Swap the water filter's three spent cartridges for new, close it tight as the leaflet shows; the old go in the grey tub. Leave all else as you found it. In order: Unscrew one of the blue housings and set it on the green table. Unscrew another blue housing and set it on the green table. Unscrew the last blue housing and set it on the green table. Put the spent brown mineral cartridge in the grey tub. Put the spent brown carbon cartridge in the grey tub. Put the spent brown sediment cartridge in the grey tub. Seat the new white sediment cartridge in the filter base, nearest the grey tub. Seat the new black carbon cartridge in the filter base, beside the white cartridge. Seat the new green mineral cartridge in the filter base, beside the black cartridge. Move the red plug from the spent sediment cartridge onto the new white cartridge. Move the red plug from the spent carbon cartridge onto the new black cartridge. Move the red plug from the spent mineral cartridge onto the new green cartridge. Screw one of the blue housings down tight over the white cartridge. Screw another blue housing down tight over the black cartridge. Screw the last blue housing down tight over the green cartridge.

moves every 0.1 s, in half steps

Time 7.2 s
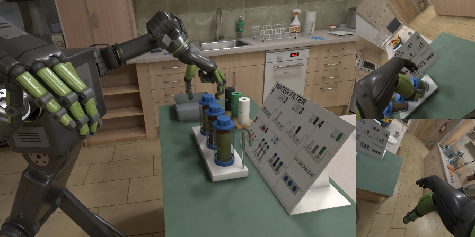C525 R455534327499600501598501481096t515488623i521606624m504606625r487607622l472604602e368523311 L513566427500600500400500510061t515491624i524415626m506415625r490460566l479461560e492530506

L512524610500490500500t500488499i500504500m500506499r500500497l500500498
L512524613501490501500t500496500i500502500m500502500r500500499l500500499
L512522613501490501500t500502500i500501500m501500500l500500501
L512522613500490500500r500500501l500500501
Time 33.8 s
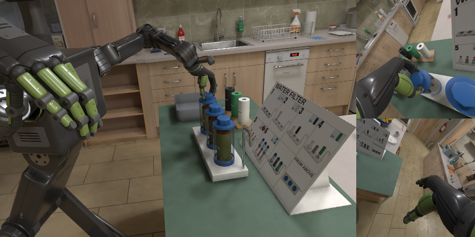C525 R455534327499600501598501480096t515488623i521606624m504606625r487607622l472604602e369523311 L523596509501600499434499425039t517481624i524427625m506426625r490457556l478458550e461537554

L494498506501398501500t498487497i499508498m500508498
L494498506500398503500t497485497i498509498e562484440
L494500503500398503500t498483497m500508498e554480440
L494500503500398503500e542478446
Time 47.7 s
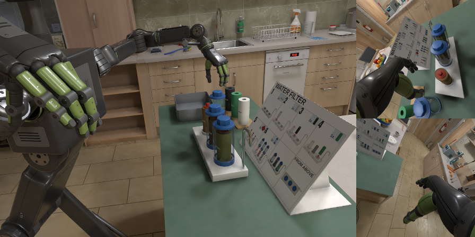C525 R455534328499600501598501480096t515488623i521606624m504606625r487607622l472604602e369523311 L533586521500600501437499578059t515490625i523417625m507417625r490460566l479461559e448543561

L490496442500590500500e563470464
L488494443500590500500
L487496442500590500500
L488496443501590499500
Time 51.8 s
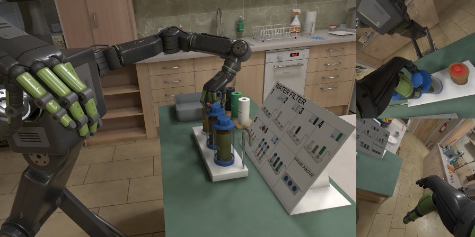C525 R455534327499600501598501481096t515488623i521606624m504606625r487607622l472604602e369524311 L526598481500600501595500531040t512483624i524428625m506427625r490460565l479461558e488538524

L499496501497398500500t509475494i498512498m499513496r500500497l501499497e456500575
L500496500499396501500t511475495m499514496r500500497l501500498
L499496501499396501500r500500497l500500498e438490577
L497496503499398499500i498513497r500500497l500500498
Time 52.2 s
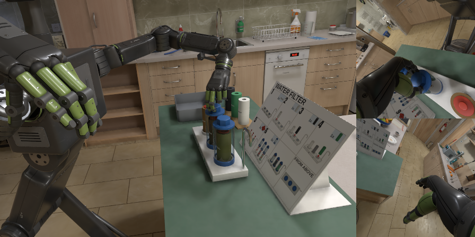C525 R455534327499600501598501480096t515488623i521606624m504606625r487607622l472604602e369524311 L526598480499600501539500592039t515481624i524427625m506428625r490460561l479461555e477538540

L497498503499398499500
L497498503499400501500i498514497m500512496r500499497l500499498
L496496501499410501500e448484538
L496498501499422499500
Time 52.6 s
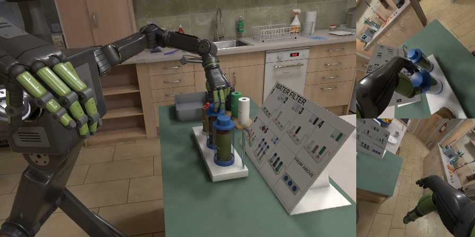C525 R455534327499600501598501480096t515488623i521606624m504606625r487607622l472604602e369524311 L526598481499600500467499594039t516481624i523427626m506428625r490459558l479460552e464536551

L496498501499428499500t503476494r500499499l500499499
L494498500500432500500
L494498500501436501500e493506507
L494498500501434501500r499499499l500499499e500522506
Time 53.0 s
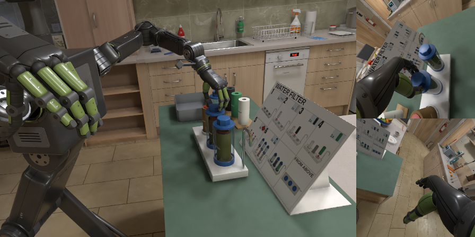C525 R455534327499600501598501481096t515488623i521606624m504606625r487607622l472604602e369523311 L526598481499600500425500566039t514481624i523427626m505427625r490459557l478459551e460534554

L496498501500426500500e510526499
L496498501501420499500e524522487
L496498501503414500500
L496498501501406501500
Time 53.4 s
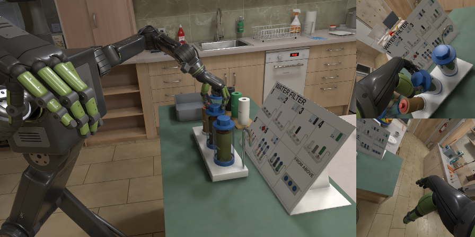C525 R455534328499600501598501481096t515488623i521606624m504606625r487607622l472604602e369524311 L526597481500600499401500512039t515481624i523427626m505427625r490458556l478458551e465538551

L499500501501400501500
L499500501501396501500
L497500503501396501500e568474415
L497500503503398503500
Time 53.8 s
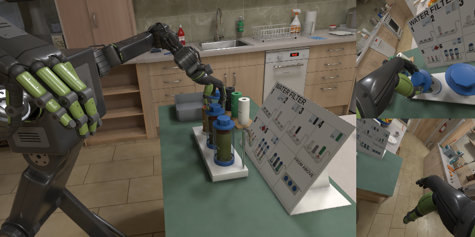C525 R455534327499600501598501481096t515488623i521606624m504606625r487607622l472604602e369524311 L526597481500600498420499439039t516481624i523427626m506427625r490458556l478458551e478534537

L499500501503398503500e552480416
L499500501503398503500e541470416
L497500503503398503500e531462418
L497500503501398501500e524472428
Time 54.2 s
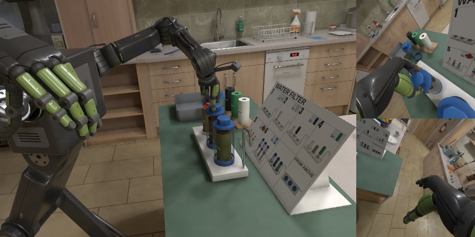C525 R455534327499600501598501481096t515488623i521606624m504606625r487607622l472604602e369524311 L526597481501600499475499403039t516481624i523427626m506428625r490458556l478458551e487528520

L497500503500410503500e515480445
L499498504500432503500
L499498504501460501500t501476494r500499500
L499500504500484500500
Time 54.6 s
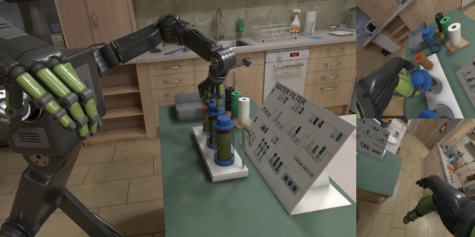C525 R455534327499600501598501481096t515488623i521606624m504606625r487607622l472604602e369524311 L526597481500600500534500406039t516481624i523427626m506428625r490458556l478458551e490526512

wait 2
Lt502482497i499510498m501508498
Lt500495499i500503499m500502499
Lt500501500i500499500m500499500
L499500501500506500500t500503500i500496500m499496500
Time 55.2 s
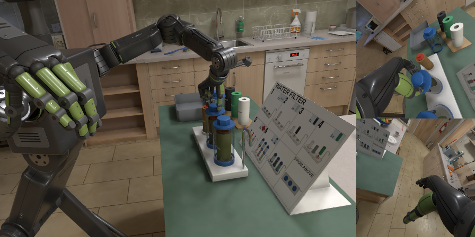C525 R455534327499600501598501480096t515488623i521606624m504606625r487607622l472604602e369524311 L526597481500600500537500407041t515483624i524427625m506427625r490457556l478458551e490526512

L499500501500524500500t500504500i500493500m500494500e494486503
L499498501500548500500t500509500i500488500m500489500r500500503l500501501
L497498503500574500500t500506500i500492500m501492500r500501504l501502505
L499498504499592499500t500503500i500496500r500502507l500502504
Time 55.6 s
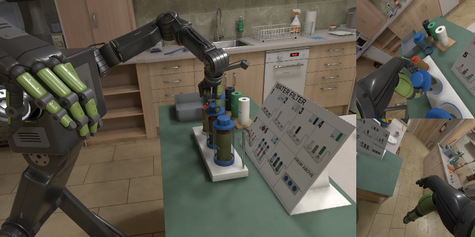C525 R455534327499600501598501481096t515488623i521606624m504606625r487607622l472604602e369524311 L526597481500600500503500400059t515491624i524416626m506418625r490458558l478459552e488523515

L499498504499600499500r500501504l501502506e471486555
L497498503500600500500t500499500r500499503
L497500500501602499500r500500502l501501504
L500498500500602497500r500500502e455526585
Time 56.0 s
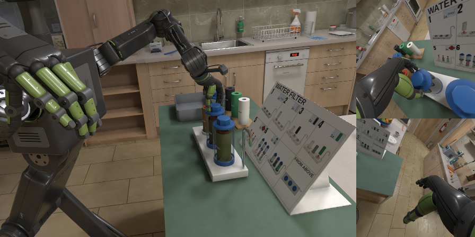C525 R455534327499600501598501481096t515488623i521606624m504606625r487607622l472604602e369524311 L526597481499600500433500426059t515490624i524416625m506417625r490458563l479461558e481522529

L499498501499600499500
L497498503500600500500r500501501e440546589
L497498503500602500500r500501501
L499498501499600499500
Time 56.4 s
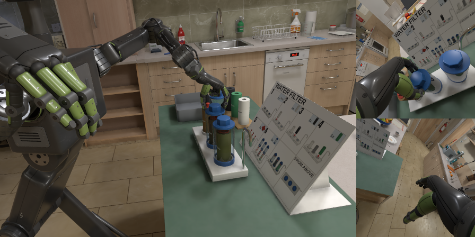C525 R455534327499600501598501480096t515488623i521606624m504606625r487607622l472604602e369524311 L526597481499600501400499494059t515490624i524416625m506417625r490459565l479461559e468531547

L499498501499590499500
L500498503499580499500r500500501
L501498501499574499500
L501498501499570499500
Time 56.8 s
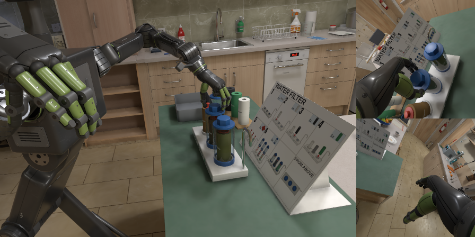C525 R455534327499600501598501481096t515488623i521606624m504606625r487607622l472604602e369524311 L526597481500600501416499555059t515490624i524416625m506417625r490460566l479461559e460536554

L500498503499570499500
L500498503500570500500
L500498503500572500500
L500498500500576500500
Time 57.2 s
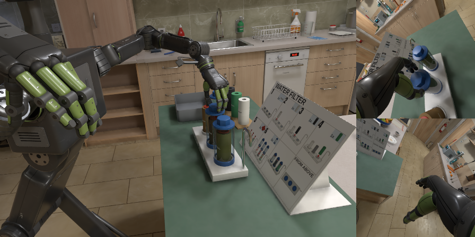C525 R455534327499600501598501481096t515488623i521606624m504606625r487607622l472604602e369524311 L526597481500600501456499590059t515490624i524416625m506417625r490460566l479461559e462539553

L500498500501584499500
L497498500501596499500e556504455
L497500500500602500500
L500500500500602500500e565500432
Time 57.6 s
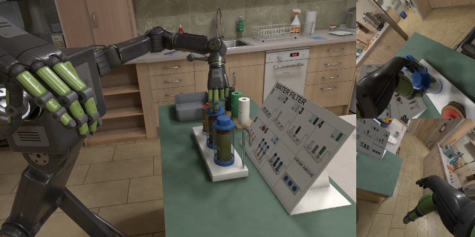C525 R455534328499600501598501480096t515488623i521606624m504606625r487607622l472604602e369524311 L526597481500600501514499599059t515490624i524416625m506417625r490460566l479461559e473540544

L499500501501602499500
L497498503501602499500
L497498503501602499500e549494422
L499500501503602497500
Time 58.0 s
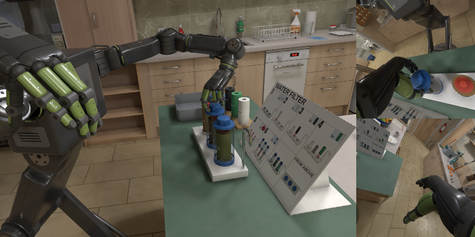C525 R455534327499600501598501481096t515488623i521606624m504606625r487607622l472604602e369524311 L526597481500600499585501553059t515490624i524416625m506417625r490460566l479461559e485540528

L499498501504588499500
L497498503503566500500
L499500504503538500500
L499500504501514499500
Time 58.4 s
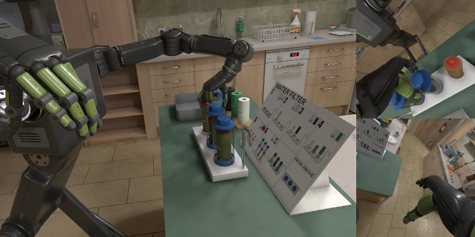C525 R455534327499600501598501480096t515488623i521606624m504606625r487607622l472604602e369524311 L526597481500600499600500505059t515490624i524416625m506417625r490460566l479461559e490540519

hold
L500498503501500499500
hold
Lt500498500i500502500m500502500
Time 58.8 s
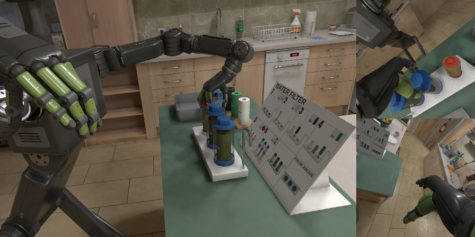C525 R455534327499600501598501481096t515488623i521606624m504606625r487607622l472604602e369524311 L526597481500600500600500504059t515490624i524416625m506417625r490460566l479461559e490540519

Lt500495500i500505500m500505500
L499496501
L499496501500498500500t500495500i500505500m500505500
Lt500496500i500505500m500505500
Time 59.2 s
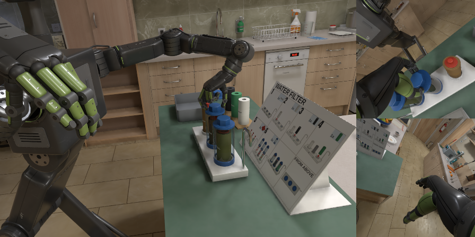C525 R455534327499600501598501481096t515488623i521606624m504606625r487607622l472604602e369524311 L526597481500600500600500505049t515485624i524421626m506422625r490460566l479461559e490540519

Lt500496500i500505500m500505500
L499498501500498500500t500496500i500505500m500505500
Lt500501500i500505500m500505500
L497498503500498500500i500506500m500499500
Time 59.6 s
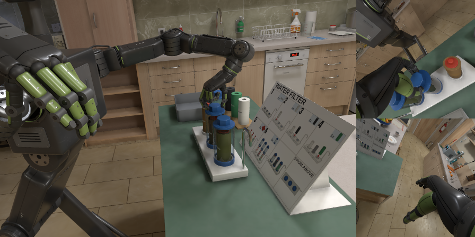C525 R455534327499600501598501481096t515488623i521606624m504606625r487607622l472604602e369524311 L526597481500600500600500506042t515483625i524426626m506426625r490460566l479461559e490540519

L497498503500482500500t500495499i500502499m500502499e496492507
L499498501500460500500t501486498i499504499m500504499r500500497l500499498
L500498503500434500500t502480496i499506498m500508498l501500497
L499498501499412499500t502482497i499507499r500500497
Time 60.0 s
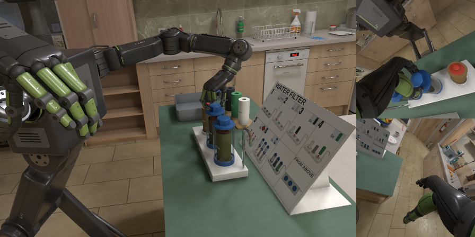C525 R455534327499600501598501481096t515488623i521606624m504606625r487607622l472604602e369524311 L526597481500600501594500534040t515482624i524427625m506426625r490460564l479461558e488540523

L499498501499402499500t502482497i499509499m500510498r500500497l501499497e459500572
L499498501499398501500t502483497i499510498r500500497l501500497
L499498501499398501500
L499498501497398500500m499510497r500500497l500500498e434494575
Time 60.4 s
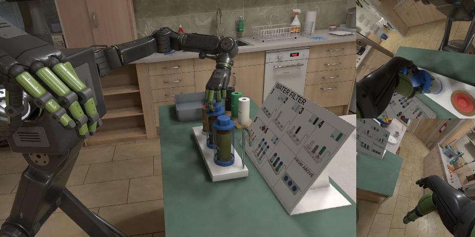C525 R455534327499600501598501480096t515488623i521606624m504606625r487607622l472604602e369524311 L526597481499600501545499590039t515481624i525428625m507426625r490460561l479461554e478541539

L499498501499398499500
L499498501499398499500
L500498503499406499500i498509498r500499498l500499498e445488544
L500498503499418499500
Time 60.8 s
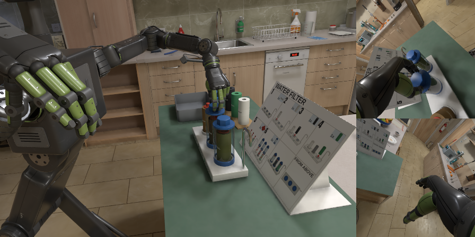C525 R455534327499600501598501480096t515488623i521606624m504606625r487607622l472604602e369524311 L526597481499600501471499596039t515481624i524427625m506426625r490460559l479460553e465538551

L499498501499424499500
L499498501497428500500t502483497r500499499l500499499
L499498501499430501500
L497498503499428501500e499510501
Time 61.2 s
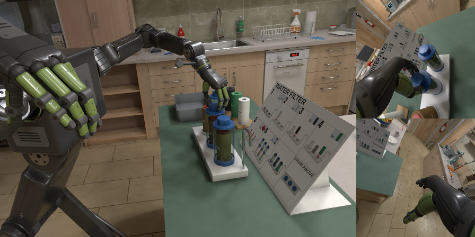C525 R455534327499600501598501480096t515488623i521606624m504606625r487607622l472604602e369524311 L526597481499600500425499567039t515481624i524427625m506426625r490458557l478459551e460536554

L497498503500424500500r499499499l500499500e510518496
L499498504500420500500
L499500504500412500500
L497500503500404503500
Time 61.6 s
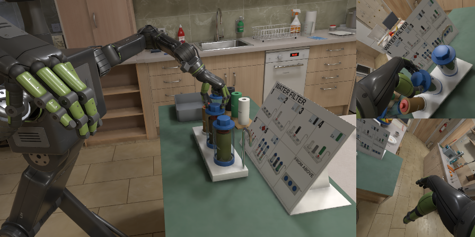C525 R455534327499600501598501480096t515488623i521606624m504606625r487607622l472604602e369524311 L526597481500600500402500521039t516481624i524427625m506426625r490458556l478458551e465537551

L497500503499398501500
L499500504500396500500e568476426
L499500504501398501500
L499500504500398503500
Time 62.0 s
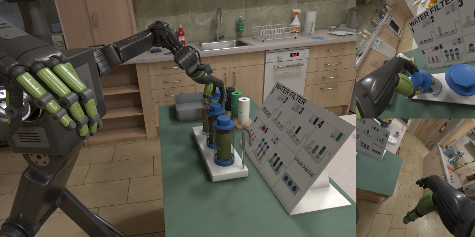C525 R455534327499600501598501481096t515488623i521606624m504606625r487607622l472604602e369524311 L526597481500600499415500448039t516481624i524427625m506427625r490458556l478458551e478533537

L496500504500398503500e549486422
L496500504501398501500e538468422
L496500504500398500500t499483496e528464426
L496500504500398500500e521468431
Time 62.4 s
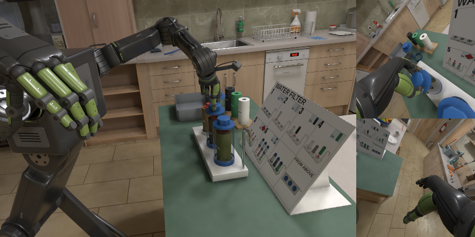C525 R455534327499600501598501480096t515488623i521606624m504606625r487607622l472604602e369524311 L526596481501600500485500401039t517481624i524427625m506427625r490458556l478458551e487528520

L496500504499412501500e515482448
L497500503499432501500e510488462
L497500503499458501500
L497498503500484500500
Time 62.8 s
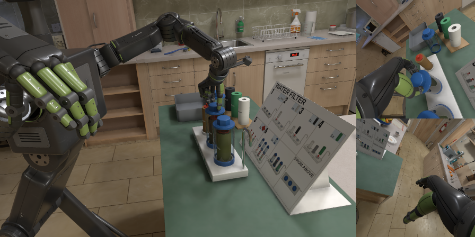C525 R455534327499600501598501481096t515488623i521606624m504606625r487607622l472604602e369524311 L526596481500600500535500406039t515482624i524428625m506427625r490458556l478458551e489525512

Le500494494
L496500501
Lm501507498
Li499508499
L497498503t500492499i499504499m500504499
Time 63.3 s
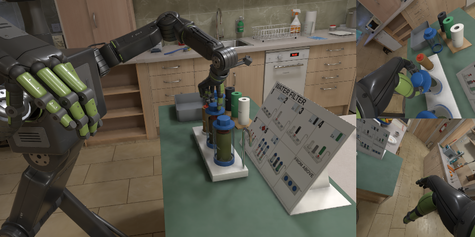C525 R455534327499600501598501481096t515488623i521606624m504606625r487607622l472604602e369524311 L526596481500600501538500408040t516482624i524428625m507427625r490458556l478458551e489524511

L500498503t500501500i500499500m499500500
L500498503t500502500i500498500m499498500
L500498503499504499500t500504500i500496500m500496500
L500498503499518499500t500508500i500489500m500490500r500501502l500501502
L499498501500538500500i500491500r501503503l500501503
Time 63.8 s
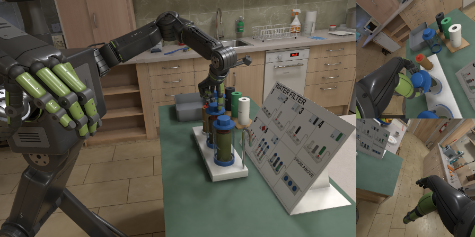C525 R455534327499600501598501481096t515488623i521606624m504606625r487607622l472604602e369524311 L526596481501600500532500405049t516487624i524423625m506423625r490458557l478458551e489524512

L499498501500564500500t500503500m500494500r500502506l501502506
L499500501500586500500r500501504l500501503e480482534
L497500503500598500500r500500503l501502504
L497498503500602500500r500500502l501501503
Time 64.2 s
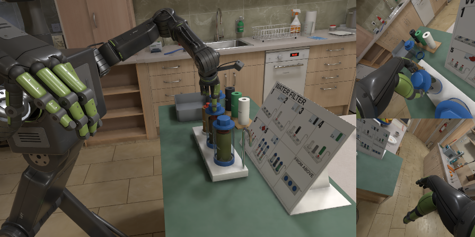C525 R455534327499600501598501481096t515488623i521606624m504606625r487607622l472604602e369524311 L526596481500600500473500404058t515490624i524417625m506417625r490460562l478460556e485521519

L497498500500602500500r500500502l501501503
L499498501500600500500r500500502e459520581
L499500501499600499500r500500502l500500501e452540591
L499498501499602499500r500500502
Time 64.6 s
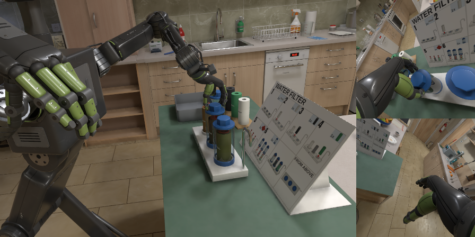C525 R455534327499600501598501480096t515488623i521606624m504606625r487607622l472604602e369524311 L526596481499600500414499450058t515490624i524417625m506417625r490460565l479461559e476525536

L497498503499602499500
L497498503499602499500
L499498501500594497500
L499496501499582499500
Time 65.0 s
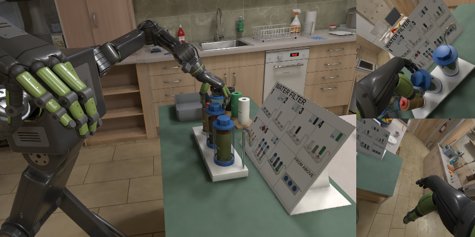C525 R455534328499600501598501481096t515488623i521606624m504606625r487607622l472604602e369524311 L526597481499600501403499523058t515490624i524417625m506417625r490460566l479461559e464533551

L499498501499576499500
L501498501499572499500
L501498501500570500500
L501498501500570500500
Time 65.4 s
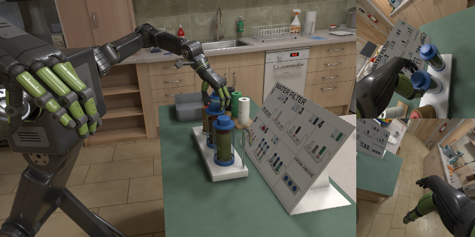C525 R455534327499600501598501481096t515488623i521606624m504606625r487607622l472604602e369524311 L526597481500600501430499571058t515490624i524417625m506417625r490460566l479461559e460536554

L501498501499574499500
L499498501500576500500
L499498501501580499500
L499498501501590499500e551506460
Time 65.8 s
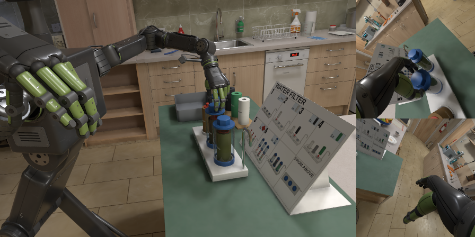C525 R455534327499600501598501481096t515488623i521606624m504606625r487607622l472604602e369524311 L526596481500600501480499598058t515490624i524417625m506417625r490460566l479461559e466539551

L497500500500600500500
L497498500500602500500e562500438
L499500501501602499500
L499498501501604499500
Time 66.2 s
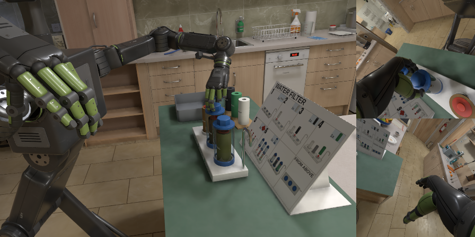C525 R455534327499600501598501481096t515488623i521606624m504606625r487607622l472604602e369524311 L526596481501600500544500590058t515490624i524417625m506417625r490460566l479461559e479540538

L499500501501604499500e553498421
L497500503501602499500
L497498503504594499500
L497500503504574499500e525496449
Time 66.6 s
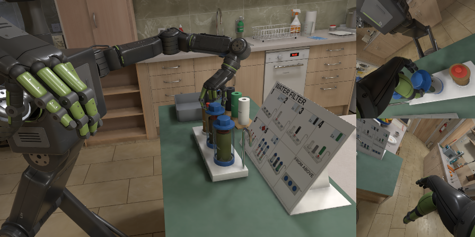C525 R455534327499600501598501480096t515488623i521606624m504606625r487607622l472604602e369524311 L526596481500600499597500526058t515490624i524417625m506417625r490460566l479461559e488540523

L499498504504550499500
L499498504503524500500
hold
hold
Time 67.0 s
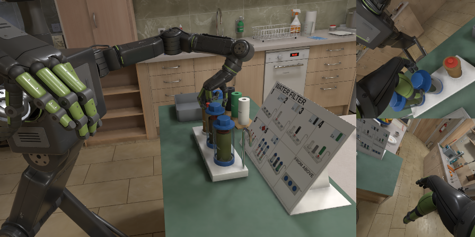C525 R455534327499600501598501480096t515488623i521606624m504606625r487607622l472604602e369524311 L526596481500600500600500503058t515490624i524417625m506417625r490460566l479461559e490539519

hold
hold
Lt500496500i500504500m500503500
L500500503t500495500i500505500m500505500
L500500503500498497500t500495500i500505500
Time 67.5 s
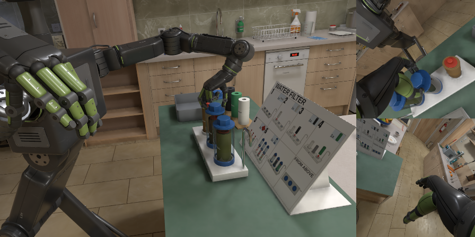C525 R455534327499600501598501481096t515488623i521606624m504606625r487607622l472604602e369524311 L526597481500600500600500503051t516486624i524421625m506420625r490460566l479461559e490539518

Lt499495500i500505500m500505500
Li500505500m500505500
L499498501500498500500t500496500i500505500m500505500
Lt500496500i500505500m500505500
